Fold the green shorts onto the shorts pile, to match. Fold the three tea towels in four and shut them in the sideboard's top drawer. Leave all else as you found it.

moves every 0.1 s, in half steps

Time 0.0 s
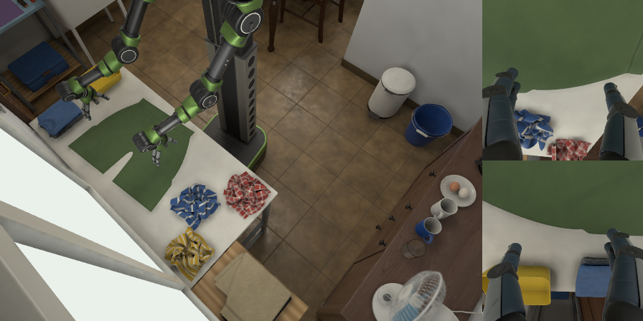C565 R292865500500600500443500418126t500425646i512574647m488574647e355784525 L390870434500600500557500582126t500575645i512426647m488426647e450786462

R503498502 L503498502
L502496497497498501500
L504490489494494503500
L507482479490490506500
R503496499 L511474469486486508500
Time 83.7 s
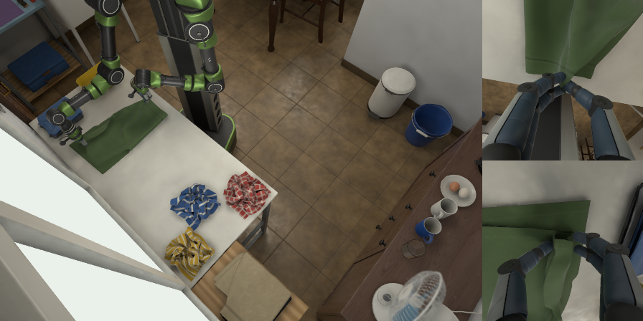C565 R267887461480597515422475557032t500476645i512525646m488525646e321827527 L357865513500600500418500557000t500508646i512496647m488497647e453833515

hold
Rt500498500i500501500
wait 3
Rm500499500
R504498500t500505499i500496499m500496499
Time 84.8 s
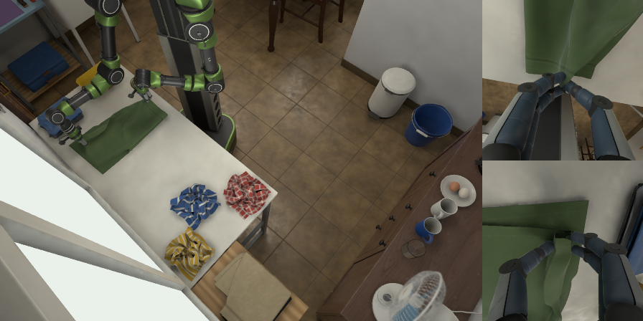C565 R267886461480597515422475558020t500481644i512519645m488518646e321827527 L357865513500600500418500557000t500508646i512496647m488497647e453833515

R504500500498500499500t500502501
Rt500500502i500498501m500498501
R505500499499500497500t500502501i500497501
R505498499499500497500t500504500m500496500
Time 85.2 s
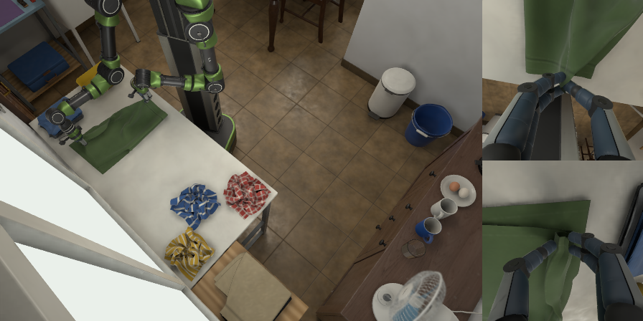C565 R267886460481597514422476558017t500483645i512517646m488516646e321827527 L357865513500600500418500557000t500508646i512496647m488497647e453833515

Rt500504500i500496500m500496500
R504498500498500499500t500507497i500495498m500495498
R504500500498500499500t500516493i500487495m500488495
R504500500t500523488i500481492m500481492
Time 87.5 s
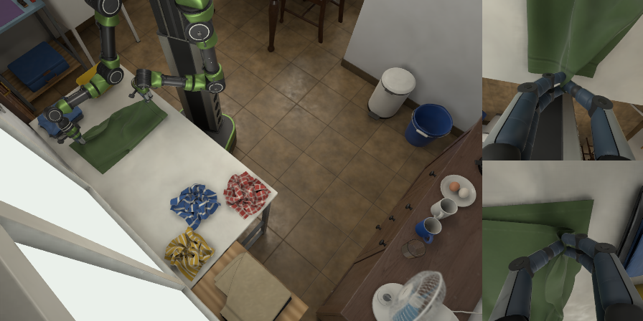C565 R269882459488599510421484559000t500494641i512507644m488508644e321827528 L358864512500600500419500558000t500508646i512496647m488497647e454832516

R508452491488500484500 L516490496
R510450490488500484500 L516488493
R512448486488500484500 L516490493498502499500
R515450486489500487500 L515490495
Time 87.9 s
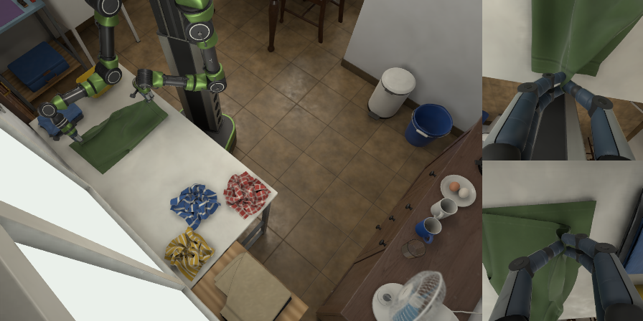C565 R270874457496600503420496559000t500494641i512507644m488508644e319826527 L360863511500600500419500559000t500508646i512496648m488497647e455832516

R515450486489500487500 L514488496
R516452484491500488500 L512488495
R517452482491500488500 L512488495
R518454480491500488500 L512490495
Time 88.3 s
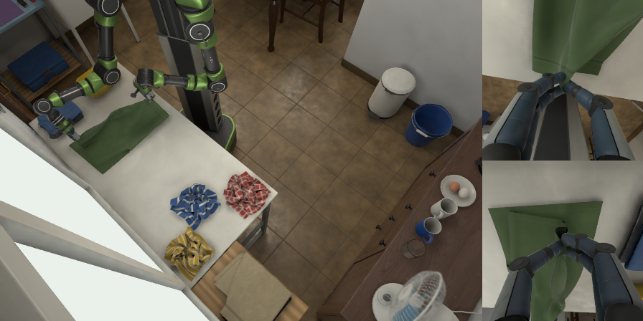C565 R273866454504600497420505559000t500494641i512507644m488508644e317825526 L362861510501600500420501560000t500508646i512496648m488497647e456832516

R519454479491500488500 L512490495
R521454480489500487500 L512490495
R522456478489500487500 L512490495
R521458480491500488500 L509490496
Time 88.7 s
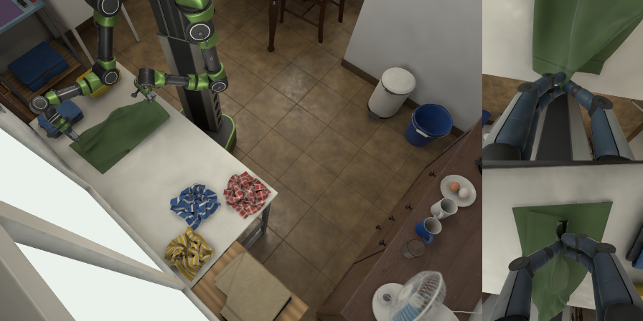C565 R276859450511599491420514559000t500494641i512507644m488508644e316824525 L364859509500600500420501560000t500508646i512496648m488497647e457832517

R521462480493500489500 L508492498
R517468482493500492500 L505492499
R515476486495500493500 L504494500
hold
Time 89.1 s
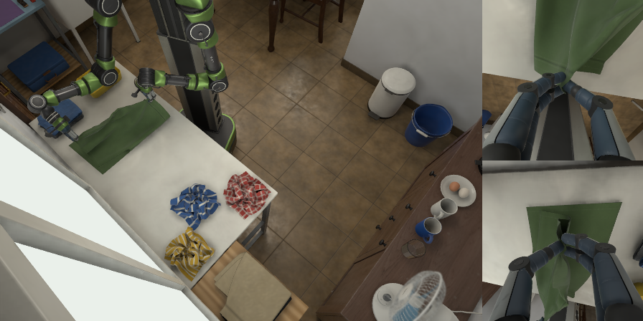C565 R279854447516598488421520558000t500494641i512507644m488508644e315824524 L364858508500600500420501560000t500508646i512496648m488497647e457832517

hold
hold
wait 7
R506490497 L504498500
R511482493 L507496500
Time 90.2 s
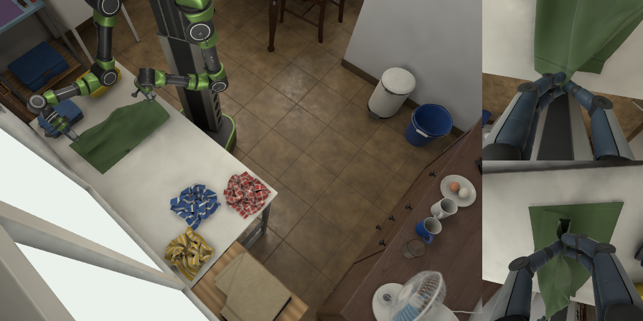C565 R279854446517598488421521558000t500494641i512507644m488508644e315824523 L364858508501600500420501560000t500508646i512496648m488497647e457832517

R518470485 L509492501
R523460481498500499500 L512490500
R528452475 L514488499
R532448472 L517488498
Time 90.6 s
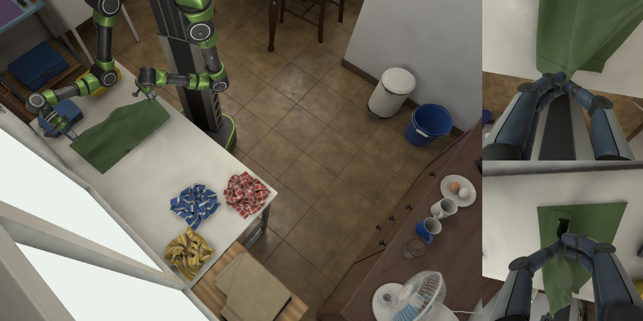C565 R283847443517598487422521558000t500494641i512507644m488508644e315823521 L366857508500600500420501560000t500508646i512496648m488497647e458832517

R536448470498500499500 L517488498501500503500
R538450466 L518488497
R538452466 L518488497
R541452466498498499500 L516486496
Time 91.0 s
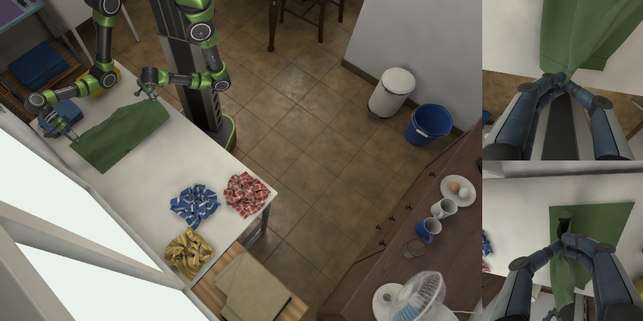C565 R289839437517598487422522558000t500494641i512507644m488508644e315821518 L369855507499600500420499560000t500508646i512496648m488497647e460832518

R541454466 L517488494
R541458466 L517488494
R542460464 L518488492
R543460462 L518488492
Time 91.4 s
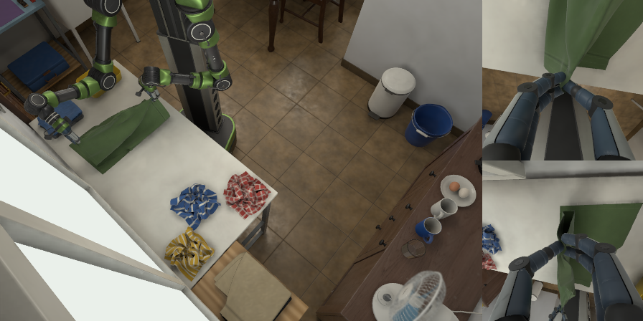C565 R295832431518598486421522557000t500494641i512507644m488508644e316820513 L371853506499600500420499560000t500508646i512496648m488497647e462832519

R544462463 L518490492
R545464461 L519490490
R548466461 L521490491
R548466461 L521490491
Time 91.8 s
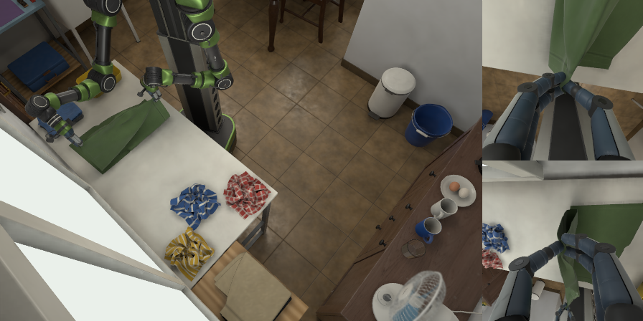C565 R303827424518598487421522557000t500494641i512507644m488508644e317817508 L374851504499600500420499560000t500508646i512496647m488497647e463831520

R547470462502500501500 L519490490
R541474466 L519492490
R535480472 L516494493
R528484479 L512496495
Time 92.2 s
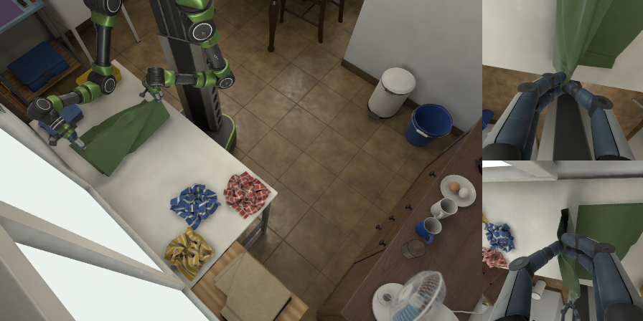C565 R309823418517598488421521558000t500494641i512507644m488508644e319815503 L377850502499600500420499560000t500508646i512496647m488497647e464831521

R517490487 L506496497
hold
L502498501
R501498503
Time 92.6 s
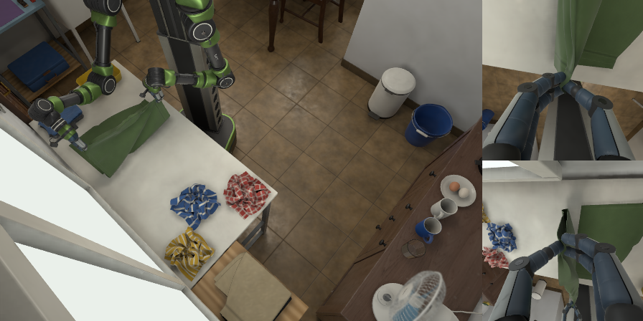C565 R311822417517598487421521558000t500494641i512507644m488508644e319814502 L378850502499600500420499560000t500508646i512496647m488497647e464831522

hold
hold
hold
hold
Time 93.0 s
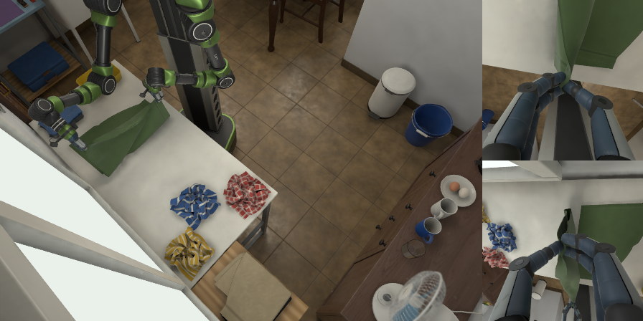C565 R311822417517598487421521558000t500494641i512507644m488508644e319814502 L378850502499600500420499560000t500508646i512496647m488497647e464831522

R501498503
hold
hold
R501498503
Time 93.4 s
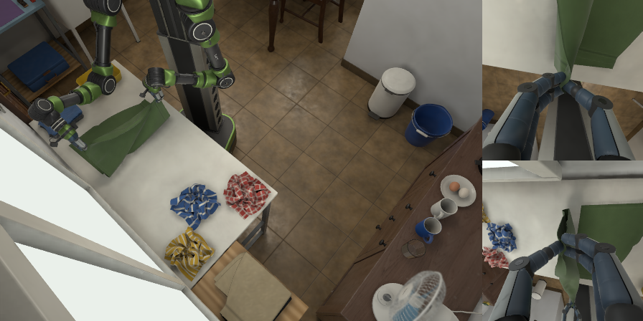C565 R311822417517598487421521558000t500494641i512507644m488508644e319814502 L378850502499600500420499560000t500508646i512496647m488497647e464831522

hold
hold
hold
hold
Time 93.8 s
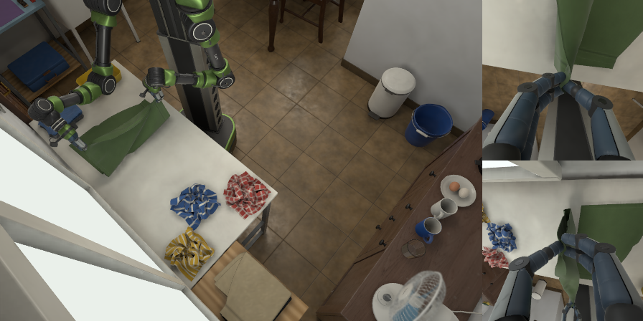C565 R311822417517598487421521558000t500494641i512507644m488508644e319814502 L378850502499600500420499560000t500508646i512496647m488497647e464831522

hold
hold
hold
hold
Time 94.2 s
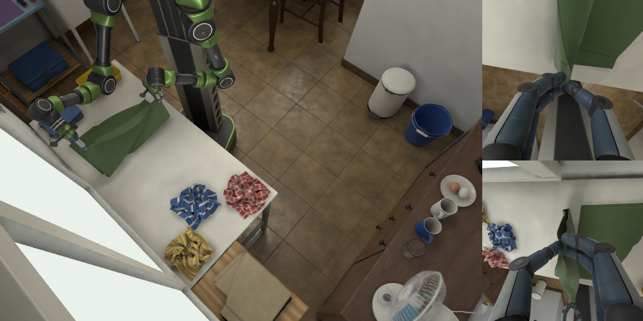C565 R311822417517598487421521558000t500494641i512507644m488508644e319814502 L378850502499600500420499560000t500508646i512496647m488497647e464831522

hold
hold
hold
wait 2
R499508502499502502500 L501502503498500499500
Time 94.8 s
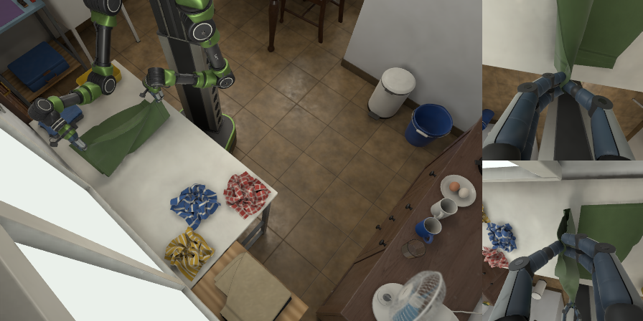C565 R311822417517598487421521558000t500494641i512507644m488508644e319814502 L378850502499600500420499560000t500508646i512496647m488497647e464831522

R496518502500504500500 L500506504499500497500
R492532507500506500500 L496512507498500496500
R485540510499506497500 L490514510497500494500
R477544517496504495500 L481518517493500492500
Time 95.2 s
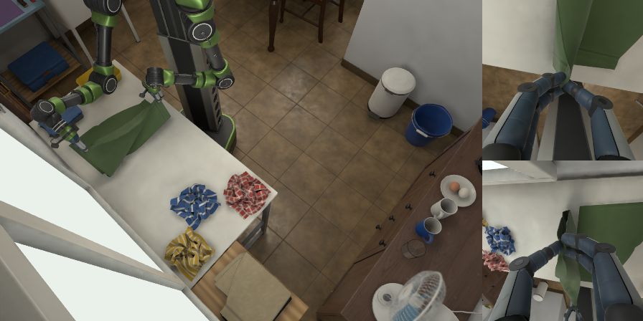C565 R309828418517598487423522560000t500494641i512507644m488508644e320816504 L377852503502600499420503559000t500508646i512496647m488497647e464831521

R467544525495504493500 L473520524493500489500
R458540533495502493500 L468520528493500489500
R453532538493502492500 L465516528492500491500
R451528541492500493500 L465512528492500491500
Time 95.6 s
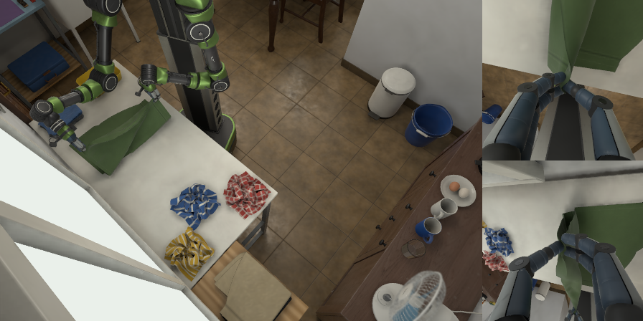C565 R302835423522596483425527560000t500494641i512507644m488508644e318819510 L371855507509599494420511559000t500508646i512496648m488497647e459832517

R451522541492500493500 L467510529492500491500
R450522543495500493500 L467510529492500491500
R448522542495500493500 L468510528493500492500
R448522542495500493500 L469512526493500492500
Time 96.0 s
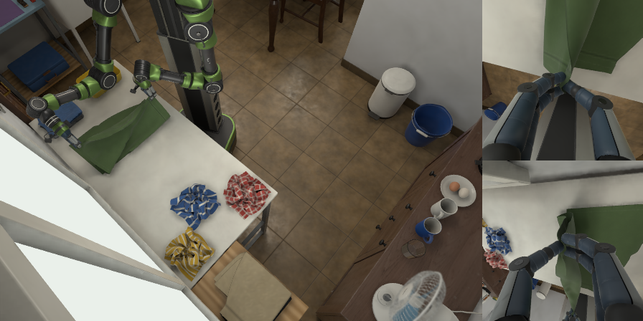C565 R293839429526595480426533559000t500494641i512507644m488508644e316820515 L366857511514598489421518558000t500508646i512496648m488497647e452833515

R450524543495500493500 L471512527493500492500
R450524543495500493500 L472514525493500492500
R451524541494500494500 L472514525493500492500
R452526539494500494500 L473516524493500492500
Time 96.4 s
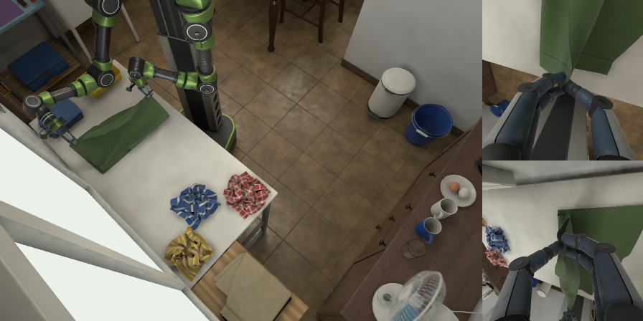C565 R284843436530593477428538558000t500494641i512507644m488508644e313821519 L360860515520597485422525558000t500508646i512496648m488497647e445833514

R455528539494500494500 L475518523493500492500
R455532539497500494500 L478520522493500492500
R456534537497500494500 L479522520493500492500
R456538537496500495500 L479524520493500492500
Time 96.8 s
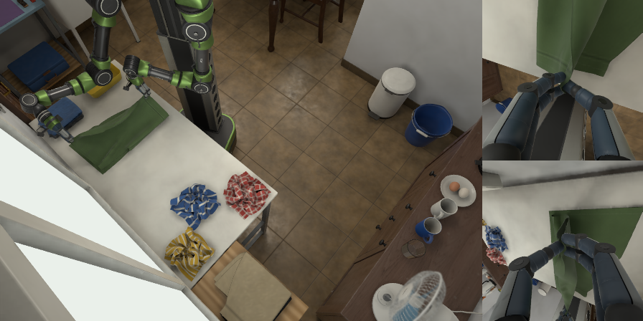C565 R276849442533591475429542557000t500494641i512507644m488508644e310821522 L356863518525595481423531556000t500508646i512496647m488498647e438832515

R457542535496500495500 L480526519493500492500
R459544534496500495500 L481528517493500492500
R460546533496500495500 L481530517493500492500
R466548531496500495500 L481532517493500492500
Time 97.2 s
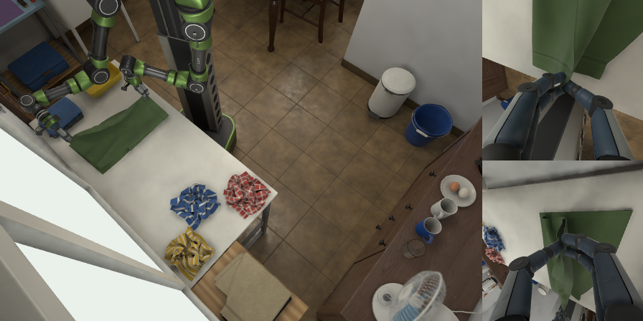C565 R269856447536589472431546556000t500494641i512507644m488508644e306821524 L353868521530593478425538555000t500508646i512496647m488498647e433832516

R467550529496500495500 L483532518493500492500
R471550527496500495500 L484532516495500493500
R472552525496500495500 L485534514494500494500
R473554524 L485536514494502494500
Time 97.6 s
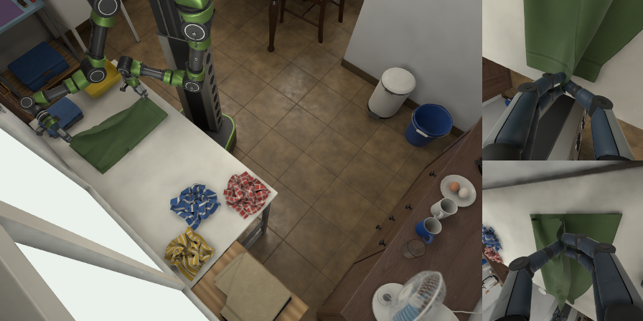C565 R264865452539587470432550554000t500494641i512507644m488508644e303819525 L349874523534590474427543553000t500508646i512496647m488498647e428831517

R475558523498500496500 L488536514494502494500
R477558519498500496500 L488538514496500495500
R478560518496500495500 L488538514496500495500
R481558517 L489538512496500495500
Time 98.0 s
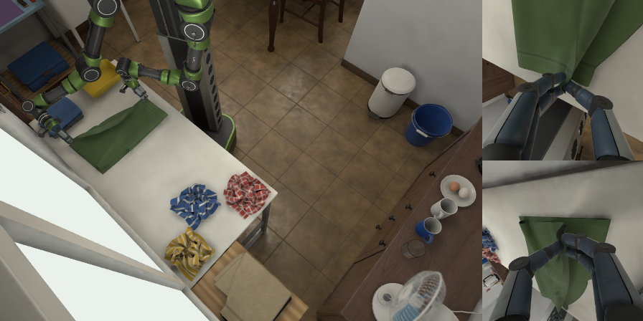C565 R260876455542585468434552553000t500494641i512507644m488508644e297816525 L347881525538588472429547552000t500508646i512496647m488498647e424830518

R485554514497500498500 L490534510496500495500
R489544512 L493528508496500495500
R495534509498500499500 L496522507
R499518506
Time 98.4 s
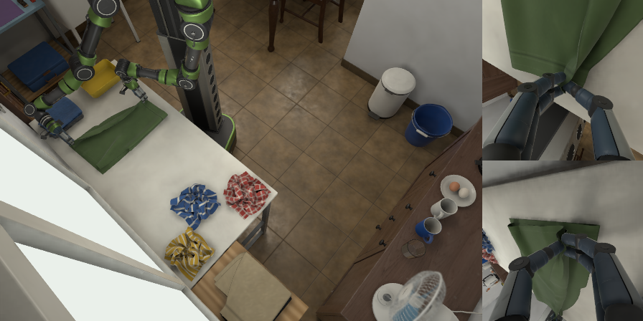C565 R257884456543584467434554553000t500494641i512507644m488507644e292812523 L345885526540587470430550551000t500508646i512496647m488498647e421829519

R501508503 L501506503
hold
hold
R503498502
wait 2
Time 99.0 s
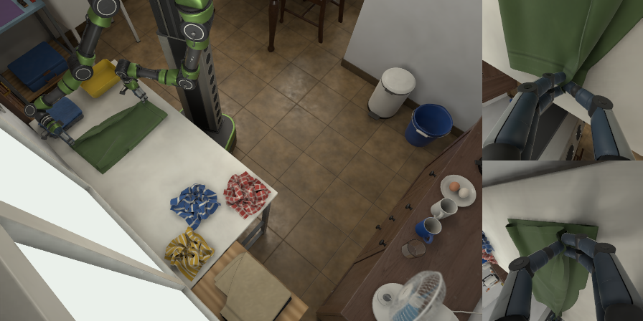C565 R257884456543584467434554553000t500494641i512507644m488507644e291811523 L345886527540587470430550551000t500508646i512496647m488498647e421829519

hold
hold
R501500503502500504500 L502500501502500504500
R501504503505500507500 L501504503507500508500
R500506504507500511500 L501506503507500511500
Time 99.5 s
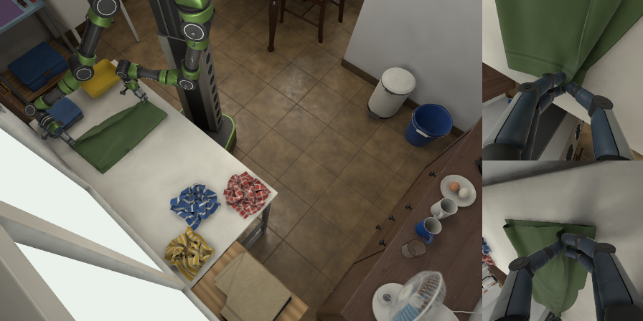C565 R257885457541586469433551554000t500494641i512507644m488508644e291811523 L345886527538588472429547552000t500508646i512496647m488498647e422829519

R501508503509500512500 L499506502509500512500
R498508503509500512500 L502506501509500512500
R499508502509500512500 L501506503509500512500
L501502503507500508500
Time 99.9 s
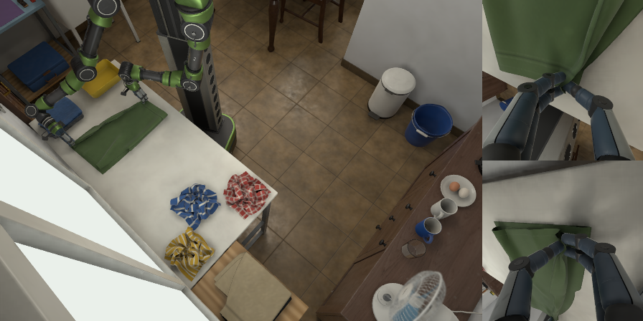C565 R256887457535590473430544556000t500494641i512507644m488508644e294813523 L345888527531592476426539555000t500508646i512496647m488498647e425830518

hold
R501498503 L502500501
hold
hold
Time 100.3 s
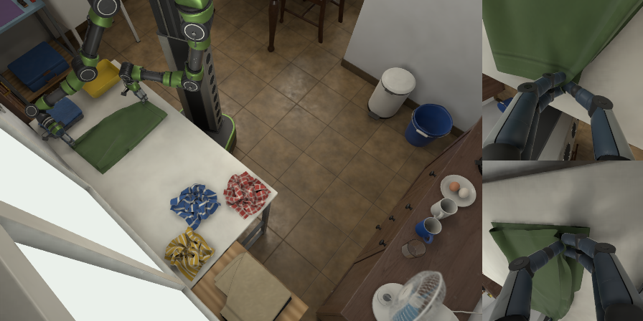C565 R256887457534590474429543557000t500494641i512507644m488508644e294814523 L345888527531592477426538555000t500508646i512496647m488498647e426830518

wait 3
R504498500
hold
R504498500
hold
hold
Rt500514493i500490496m500488495 Lt500477486i500519489m500518489
Rt500502499i500500499m500499499 Lt500492494i500504495m500503495
Rt500488503i500512502m500511502 Lt500510499i500487499m500487499
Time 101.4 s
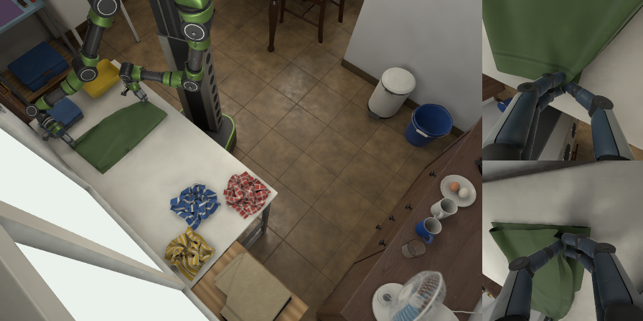C565 R256887457534590474429543557000t500493642i512507644m488508644e295814523 L345888527531592477426538555000t500507645i512496647m488497646e426830518

Rt500483504i500516503m500515502 Lt500517501i500481500m500481500
Rt500481504i500515503m500515502 Lt500519502i500480501m500480501
Rt500490502i500508501m500508501 Lt500511501i500488500m500487501
Rt500497500 Lt500503500i500496500m500495500
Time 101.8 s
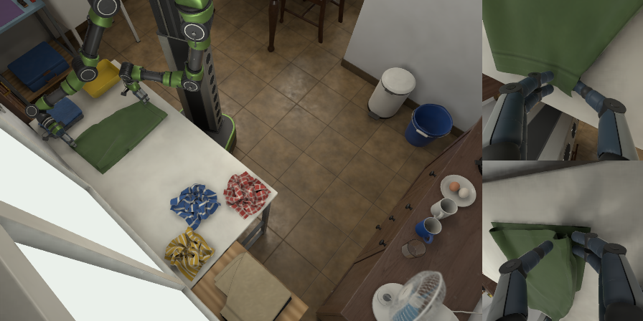C565 R256887457534590474429543557030t500475646i512523647m488523646e295814523 L345888527531592477426538555030t500525646i512477647m488477647e426830518

hold
R501498503t500499500i500501500m500501500 L501500503
R497498505t500499500 L497500505
R490498510 L490500510501500503500
R482496515502500501500 L483500513
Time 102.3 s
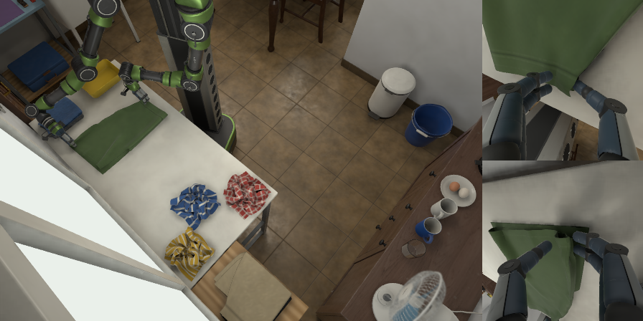C565 R255887458534590474429543556032t500475645i512524646m488524647e294813523 L344888528530593477426538555031t500524645i512477647m488477646e426830518

R477496519 L478500518
R476496521 L475498520
R476496521 L471496523
R474492522 L471494523
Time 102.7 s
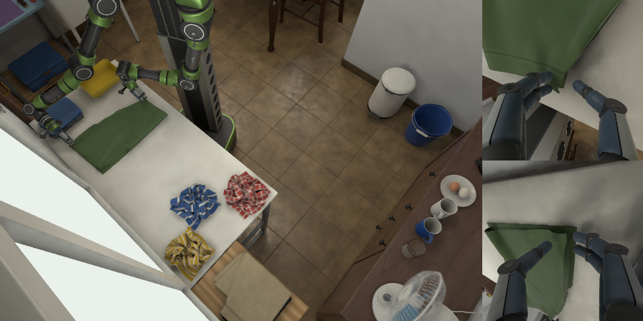C565 R251887461534591475429542557032t500475645i512524646m488524647e290811523 L339888531530593477425537555031t500524645i512477647m488477646e421829519

R475488520 L470490524
R477484519 L471484523
R482478515 L477480519501500503500
R490474510 L486476513505500507500
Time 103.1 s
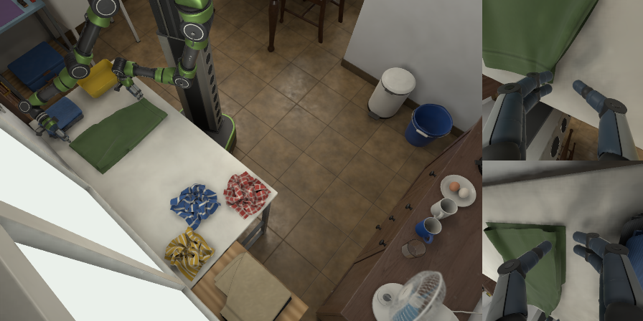C565 R247885464534591475429542557032t500475645i512524646m488524647e287809524 L334886534529593478425537555031t500524645i512477647m488477646e416827521

R496470507 L493472508507500511500
R503466506 L497466505510500515500
R506464506 L498464503510500515500
R504462505 L501462503511500513500
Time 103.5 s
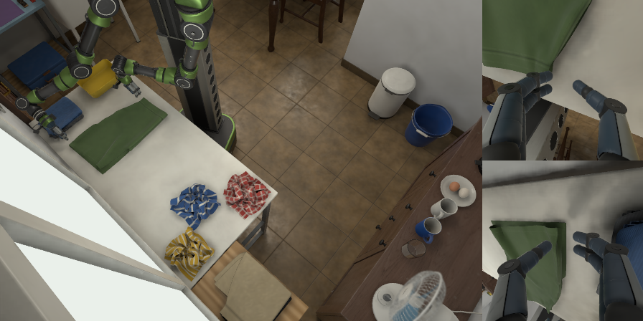C565 R246880465533591475429542557032t500475645i512524646m488524647e289811526 L333881535523596482423529557031t500524645i512477647m488477646e419828520

R506464506 L502466501509500512500
R504470505 L502470501508500509500
R504478505 L502480501505500507500
hold
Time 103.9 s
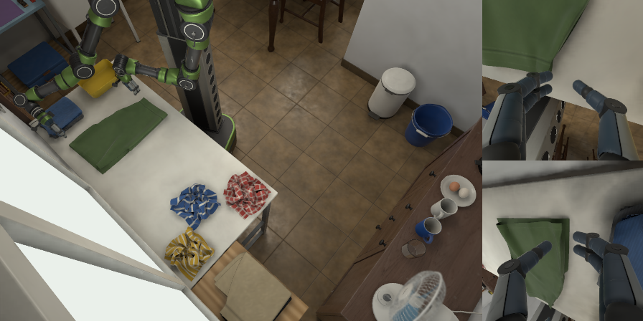C565 R246875465533591475429542557032t500475645i512524646m488524647e291813527 L332876536517598487421521558031t500524645i512477647m488477646e422829519

hold
hold
hold
R502492501 L503494502
R503480502e497482498 L504482500e498484499
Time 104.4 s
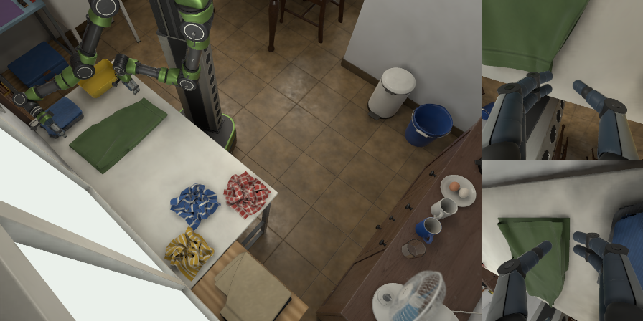C565 R246874465534591475429542557032t500475645i512524646m488524647e291813527 L332875536516598487421520558031t500524645i512477647m488477646e422829519

R503462502e497464498 L502464501e498466499
R503446502e498450499 L502448501e496450500
R503434502e498446499 L502436501e496444500
R503434502e498444499 L503436502e496444500
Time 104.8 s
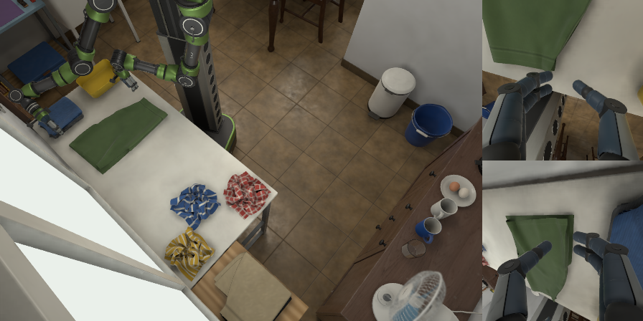C565 R246866466533591475429542557032t500475645i512524646m488524647e292807527 L332866535516598487421520558031t500524645i512477647m488477646e422823519

R502438501e497442498 L502438501e496444500
R502442501e497442498 L502442501e497444501
R502448501e495442497 L502448501e498446499
R503460502e495442497 L503462499e500448500
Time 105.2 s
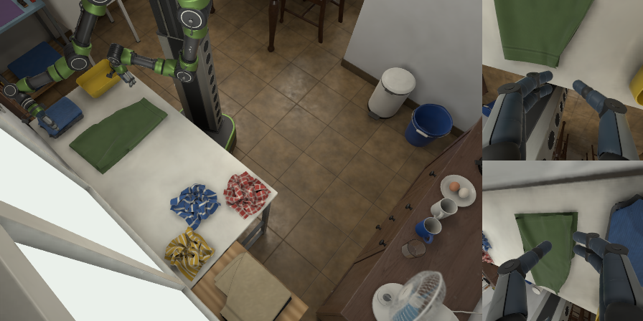C565 R246856466534591475429542557032t500475645i512524646m488524647e292797527 L332857535516598487421520558031t500524645i512477647m488477646e422813519

R504476500 L504478500
hold
L503498502
R502496501
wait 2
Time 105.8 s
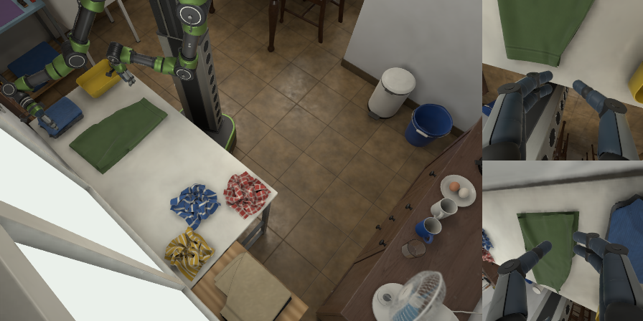C565 R246855465534591475429542557032t500475645i512524646m488524647e291793527 L332855535516598487421520558031t500524645i512477647m488477646e422809519

R509500496498496503500 L501500487498502499500
R518506489499492506500t500501500m500499500 L500504468496506500500
R528512479498486511500i500499500 L498508443491512499500t500499500i500501500m500501500
R536516470496480514500i500500501 L498510423487518499500m500499500
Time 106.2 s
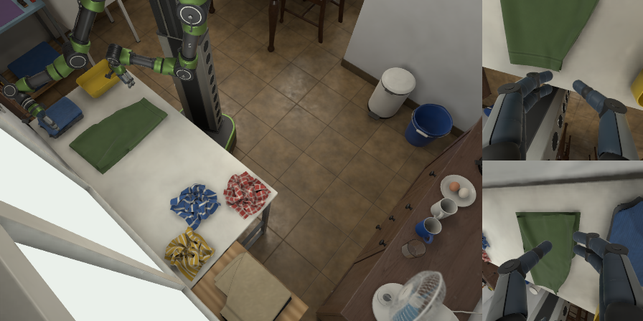C565 R248856464532592475426540554031t500475645i512524646m488523647e293793526 L332856531516598485423522560030t500524645i512477647m488477646e422809518

R544518463495474518500t500504499i500497499m500497499 L499512405484522500500t500496499i500503499m500502499
R551522460494470519500t500501500i500499500m500499500 L499512393482524499500t500499500i500501500m500502500
R554524457493468521500t500503499i500497499m500497499 L502514388482526499500t500497500i500502500m500502500
R559524458491468520500t500499500i500501500m500501500 L503514386483528497500t500500501i500500501
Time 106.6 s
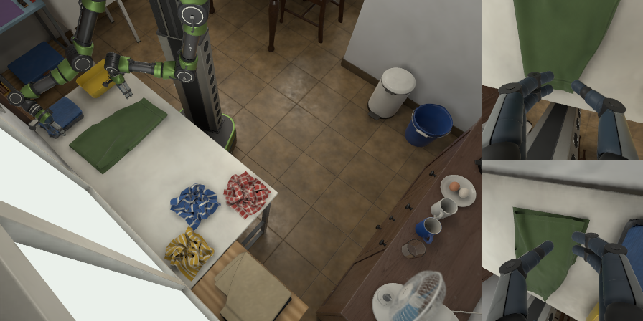C565 R255860457526594477414533540027t500477645i512522646m488522646e297795523 L331858514514595474432528567026t500522645i512479646m488478646e422809515

R561522459491466520500t500503500i500498500m500498500 L507514387484530496500t500498500i500502500
R561522461491466520500t500498501i500501501m500501501 L509514388484530496500t500499500i500501500m500499500
R563522462491466520500t500502500i500498500m500498500 L512514391484530496500t500501500m500501501
R563520462491466520500t500499500i500501500m500501500 L515514393486530496500t500500499m500499500
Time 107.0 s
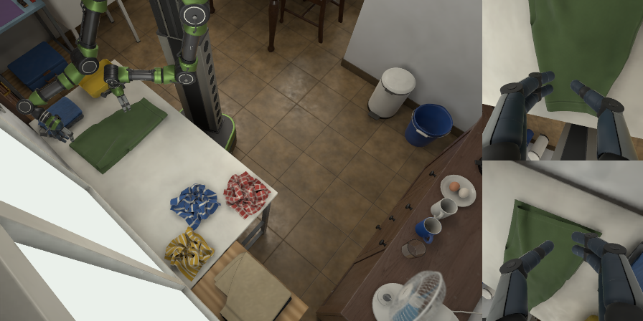C565 R265864450519595476405524520027t500478645i512522647m488521647e304798520 L332861494511592463445536575025t500521645i512480647m488478646e422809512

R564518465489464519500t500503499i500497499m500498499 L518514397489530496500t500501500m500502500
R565518468490464517500t500499500i500501500m500501500 L520514401490530497500t500499500m500501500
R565518471490464517500t500503500i500498500m500498500 L523514405491530495500t500496499i500503499m500503499
R567518472490464517500t500500501m500499501 L525514408491530495500t500499500i500501500m500502500
